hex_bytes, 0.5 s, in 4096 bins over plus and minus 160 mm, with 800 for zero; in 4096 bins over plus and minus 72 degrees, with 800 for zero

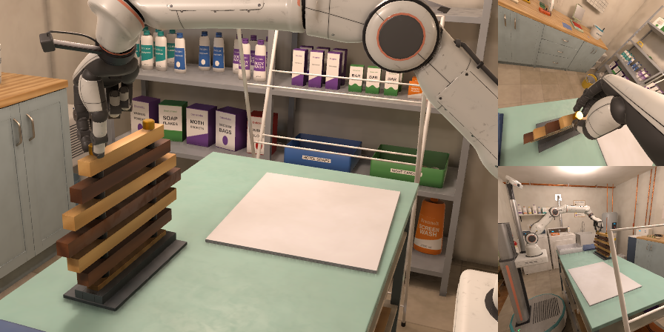R -271 352 1060, -2 100 -1, -44 0 90, 16, tips 21 47 177, 34 85 178, 8 84 177, -15 61 80, -31 59 72. Base. Camera 664, 1 34 94, 100 -2 0

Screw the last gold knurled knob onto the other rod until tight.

8057F47FF8098098F3FED800800800800800800800800800800800800800800800800800800
